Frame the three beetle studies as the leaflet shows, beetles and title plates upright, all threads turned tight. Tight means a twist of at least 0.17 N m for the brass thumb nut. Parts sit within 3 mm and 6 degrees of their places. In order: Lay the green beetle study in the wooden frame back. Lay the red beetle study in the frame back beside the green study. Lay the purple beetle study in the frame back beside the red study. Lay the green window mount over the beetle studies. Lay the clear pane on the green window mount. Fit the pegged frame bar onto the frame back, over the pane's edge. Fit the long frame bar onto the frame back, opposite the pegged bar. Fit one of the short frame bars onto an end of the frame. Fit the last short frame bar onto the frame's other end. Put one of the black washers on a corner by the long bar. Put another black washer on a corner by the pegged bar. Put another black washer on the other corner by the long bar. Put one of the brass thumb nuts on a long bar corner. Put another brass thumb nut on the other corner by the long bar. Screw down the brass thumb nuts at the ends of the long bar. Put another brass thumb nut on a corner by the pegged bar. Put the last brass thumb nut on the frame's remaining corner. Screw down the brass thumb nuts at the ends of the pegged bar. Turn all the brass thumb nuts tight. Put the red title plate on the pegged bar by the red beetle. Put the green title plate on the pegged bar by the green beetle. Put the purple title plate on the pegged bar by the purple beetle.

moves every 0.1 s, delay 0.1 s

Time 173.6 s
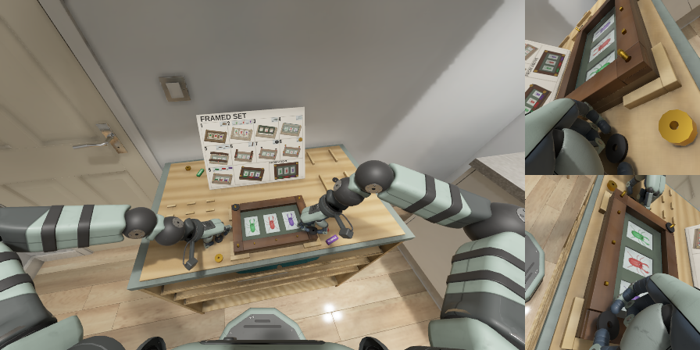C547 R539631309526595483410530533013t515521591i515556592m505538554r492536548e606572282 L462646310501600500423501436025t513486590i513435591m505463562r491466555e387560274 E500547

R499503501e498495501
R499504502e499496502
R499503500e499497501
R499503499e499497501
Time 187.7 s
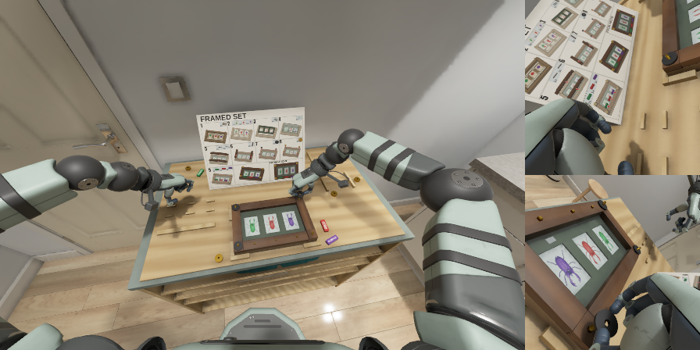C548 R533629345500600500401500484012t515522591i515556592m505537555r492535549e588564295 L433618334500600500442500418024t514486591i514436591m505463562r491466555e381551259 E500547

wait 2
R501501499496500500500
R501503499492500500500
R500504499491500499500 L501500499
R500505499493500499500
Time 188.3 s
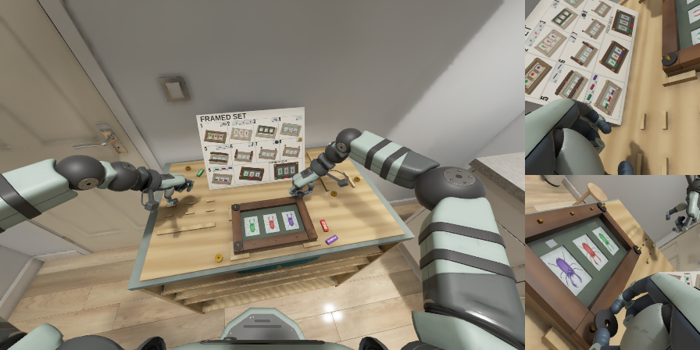C547 R533630345500600495401499484012t515522591i515556592m505537555r492535549e585564297 L433618334500600500442500418024t514486591i514436591m505463562r491466555e381551259 E500547

R501504499
R501503498
R500503499
R498503500
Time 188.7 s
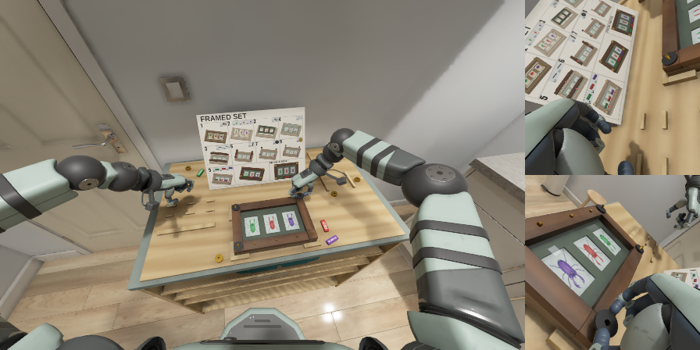C548 R534632345501599488401499484012t515522591i515556592m505537555r492535549e581564299 L433618334500600500442500418024t514486591i514436591m505463562r491466555e382551259 E500547

R498503500
R499503499
R500504498
R500505498
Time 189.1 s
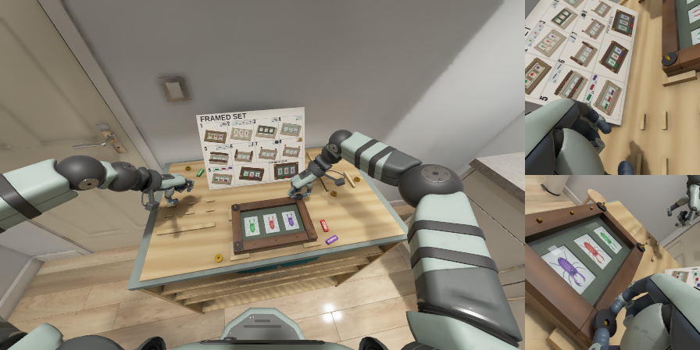C548 R533634345501599488401499484012t515522591i515555592m505537555r492535549e580565299 L433618334500600500442500418024t514486591i514436591m505463562r491466555e381551259 E500547

R501505498
R501505498
hold
hold
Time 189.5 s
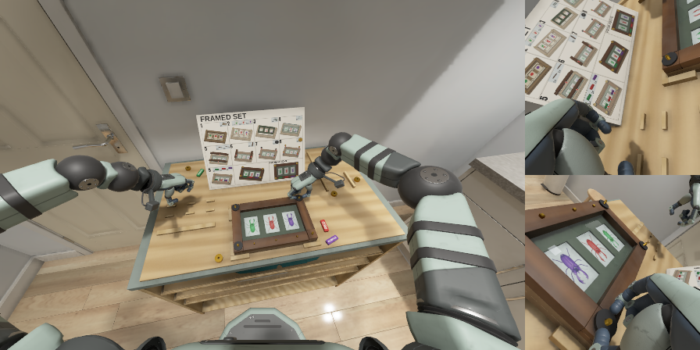C548 R533636345501599488401499484012t515522591i515555592m505537555r492535549e580566299 L433618334500600500442500418024t514486591i514436591m505463562r491466555e382551259 E500547

hold
Rt499502499i500496498m500500499r500501499 L491499493500498500500
R501500498t500501500i500499500r500500499 L482499487500497500500
Rt500499500i500501500m500500501r500499500 L473499481500496500500
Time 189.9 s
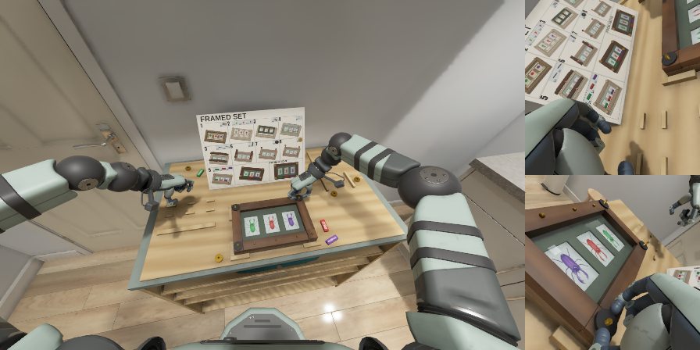C547 R533636345501599488401499484012t515522591i515556592m505537555r492535549e580566299 L432618334500600500443500418024t514486591i514436591m505463562r491466555e381551258 E500547

R500496498m500500501r500499501 L470498479500495500500
R500490498t500498500r500500501 L474499481500495500500
R503484498500501500500t499496500i499504500m500500503r500500503 L482499486
R514482494501508499500t499493500i499507500m500500504r500499504 L491499492500499501500
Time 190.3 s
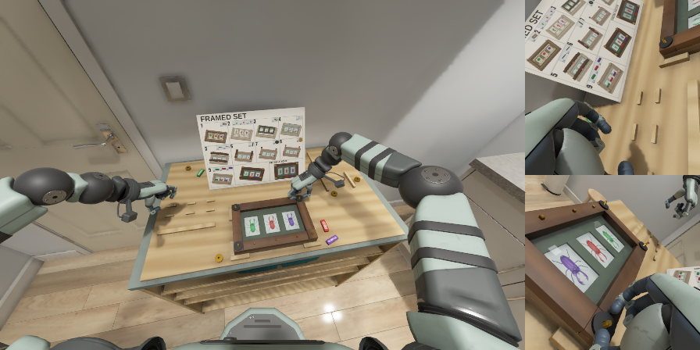C547 R533634345501599488401499484013t514521591i515556592m505537555r492534549e581565299 L420618326501600500449500414024t514486591i514436591m505463562r491466555e375560246 E500547

R527482488502518498500i499508499m500500505r500499505
R544483480503529498500m500500504e565509458
R555485475504537498500m500500503
R560486472504542497500r500500501
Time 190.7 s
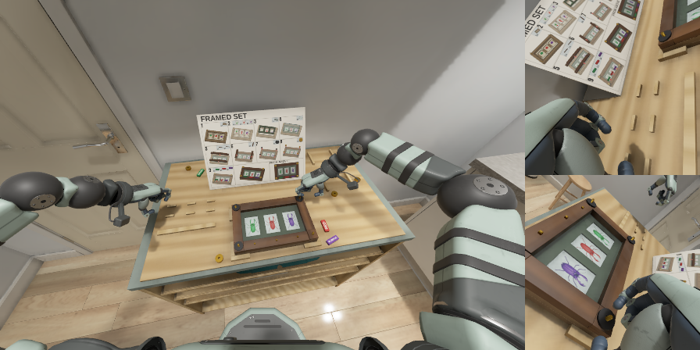C548 R543627340501600490400502508024t514514591i514564591m505537560r492534554e599565288 L418618324500600500449500414024t514486591i514436591m505463562r491466555e374563243 E500547

R559485472504543497500r500500501
R557486473504542498500
R555487474504539499500
R544490479503532500500
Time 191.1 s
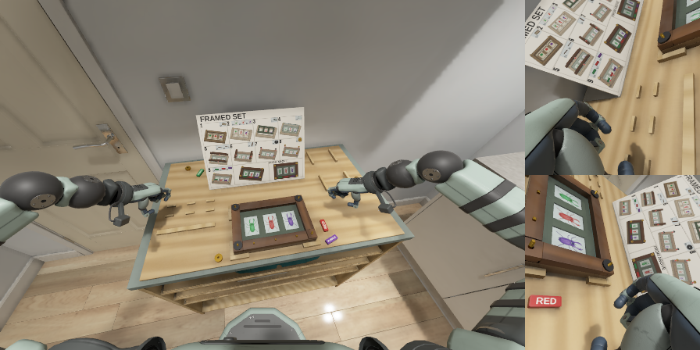C547 R565622331501600496419503558024t514514591i513565591m505537562r492534555e620568260 L418618324500600500449500414024t514486591i514436591m505463562r491466555e373563244 E500547

R532493485502523500500
R517496492501512500500
hold
hold
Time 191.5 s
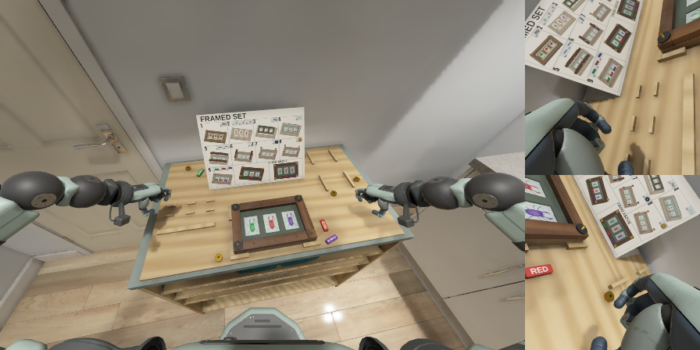C547 R582618324499600501450499587024t514514591i513565591m505537562r492534555e625571244 L418618324500600500449500414024t514486591i514436591m505463562r491466555e374563245 E500547

hold
hold
B495500502
B485501505
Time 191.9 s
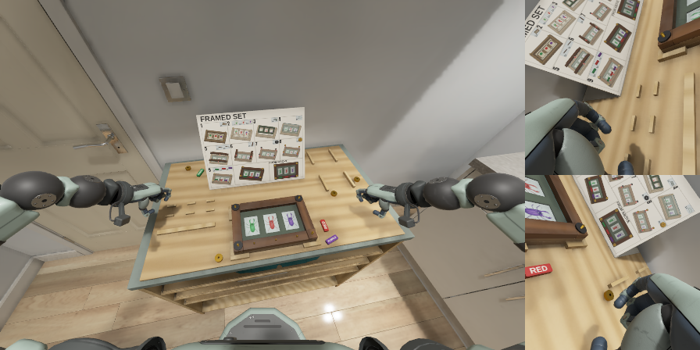C547 R582618324500600500450500587024t514514591i513565591m505537562r492534555e625571244 L418618324500600500449500414024t514486591i514436591m505463562r491466555e374563244 E500547

B472501509
B460502512
B450502516
B442502518
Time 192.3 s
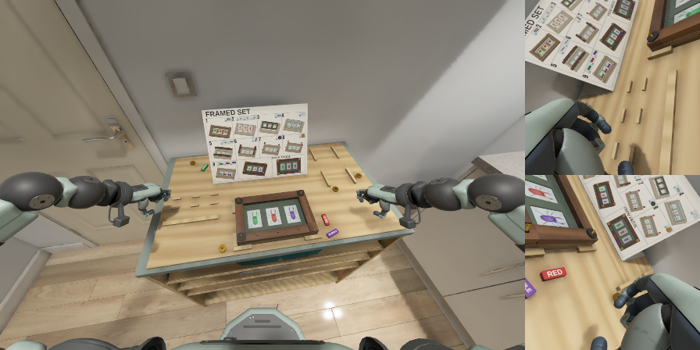C548 R582618323500600500450500587024t514514591i513565591m505537562r492534555e625571239 L418618323500600499449499414024t514486591i514436591m505463562r491466555e373563239 E500547

B437502520
B434503521
B433503522
B434502521
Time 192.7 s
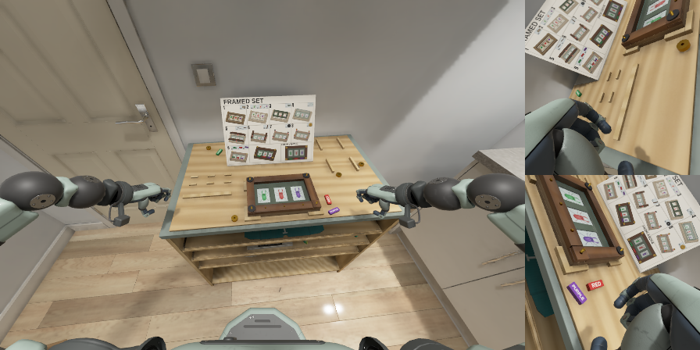C547 R582618324500600500450500587024t514514591i513565591m505537562r492534555e625571243 L418618324500600500449500414024t514486591i514436591m505463562r491466555e374563244 E500547

L500500499 B438502520
B444502518
B452502516
B461502513
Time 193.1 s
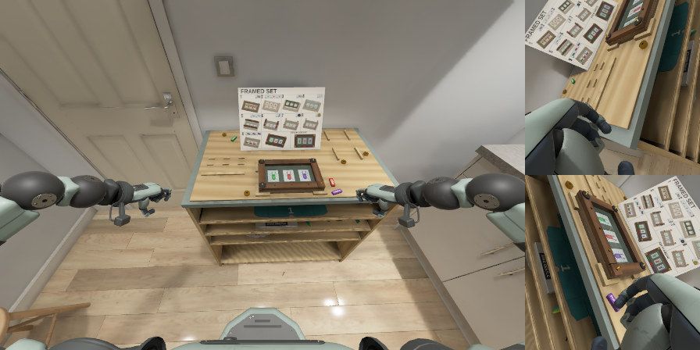C547 R582618324500600501450499587024t514514591i513565591m505537562r492534555e625571243 L418618325500600500449500414024t514486591i514436591m505463562r491466555e374563242 E500547

B472501509
B484501505
hold
hold
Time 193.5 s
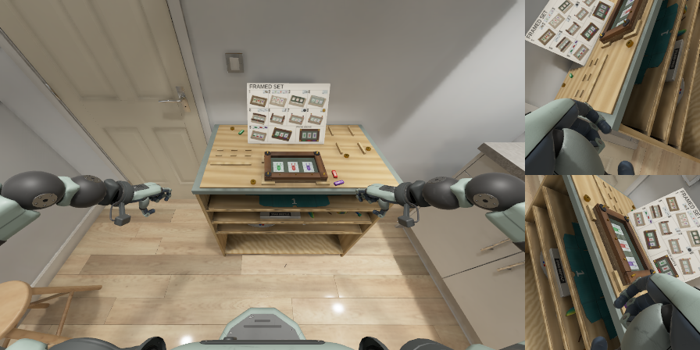C547 R582618325500600501450499587024t514514591i513565591m505537562r492534555e626571246 L418618325500600500449500414024t514486591i514436591m505463562r491466555e374563246 E500547

hold
hold
hold
hold
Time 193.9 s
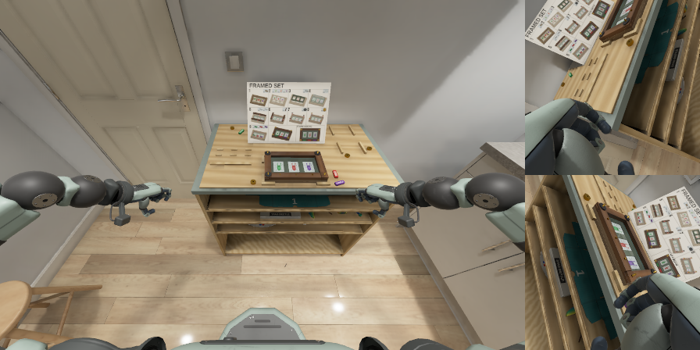C548 R582618324500600500450500587024t514514591i513565591m505537562r492534555e625571243 L418618324500600499449499414024t514486591i514436591m505463562r491466555e374563244 E500547

hold
hold
R500500500 E500502
E500516
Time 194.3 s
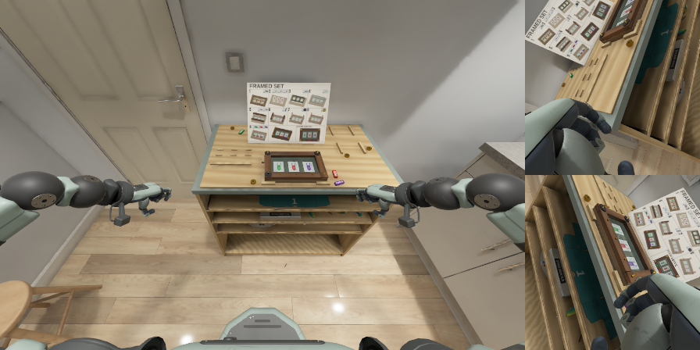C547 R582618324500600500450499587024t514514591i513565591m505537562r492534555e625571244 L418618324500600500449500414024t514486591i514436591m505463562r491466555e374563245 E500547

E500542
E500566
E500574
L500499499 E500558
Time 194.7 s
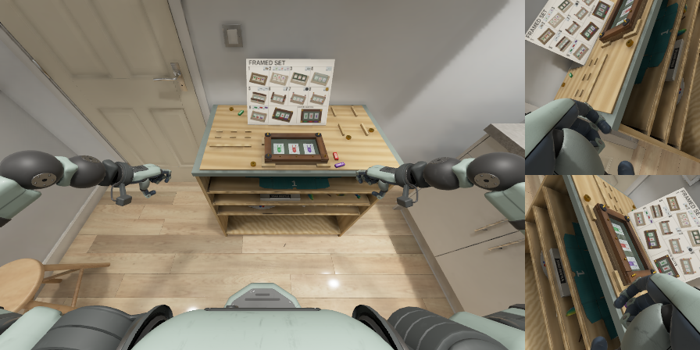C555 R582615326500600500450500586024t514514591i513565591m505537562r492534555e625568246 L418615326500600500450500414024t514486591i514436591m505463562r491466555e374560246 E500554

hold
hold
hold
hold
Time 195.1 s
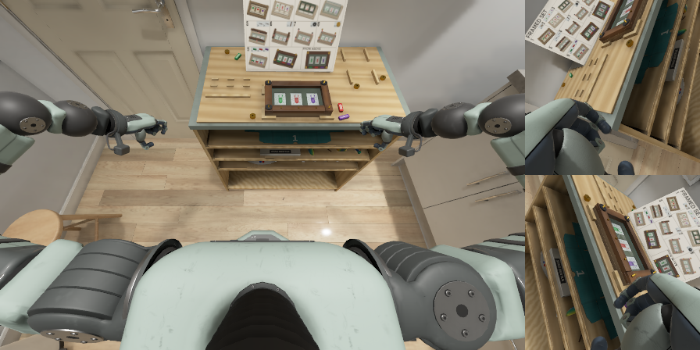C566 R582611330500600500450500586024t514514591i513565591m505537562r492534555e625564250 L417611330500600500450500414024t514486591i514436591m505463562r491466555e374556250 E500566

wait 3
Rt500500502i500501503m500500502
Rt500495508i500507510m499502514
Rt501486513i503517514m499516533
Rt502479511i504521510m500536540
Rt501481505i505515503m501546529
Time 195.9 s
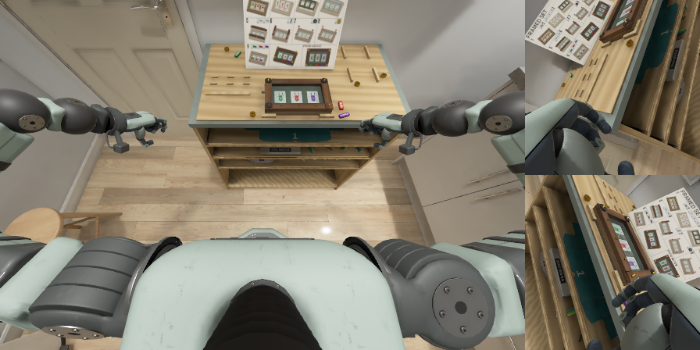C567 R582611330500600500450500586029t514512595i513569598m504537570r492534555e625564250 L417611330500600500450500414024t514486591i514436591m505463562r491466555e374556250 E500566

Rt499489501m501537514
Rt498495499i503502499m501524501
Ri502503499m500511499
Rt499499500
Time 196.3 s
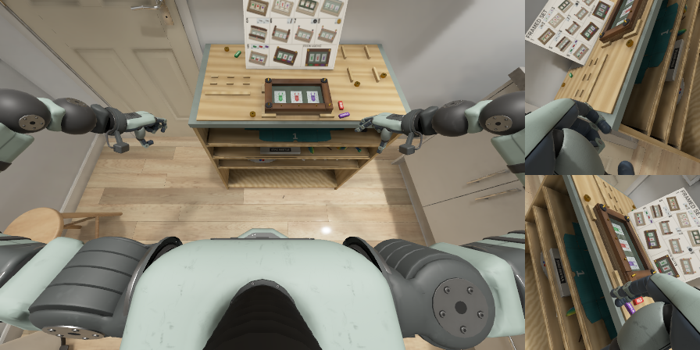C567 R582611330500600500450500586081t514491604i518585605m505584606r492534555e625564250 L417611330500600500450500414024t514486591i514436591m505463562r491466555e374556250 E500566

Rm500502500
R500500499 L500500499
R500503499e500504501 L500503499e500503501
R500507499e500508501 L500508499e500508501
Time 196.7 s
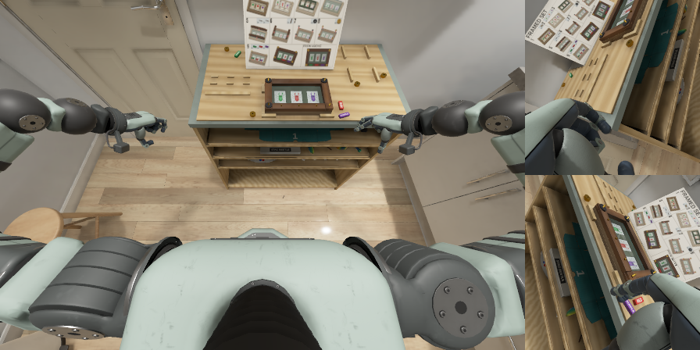C567 R582611330500600500450500586081t513490603i520588605m505590605r492534555e625564250 L417611330500600500450500414024t514486591i514436591m505463562r491466555e374556250 E500566

R500512499e500512501 L500512499e500512500
R500515499e500516501 L500514499e500515500
R500518499e500520501 L500518499e500519500
R500522499e500522501 L500522499e500521501
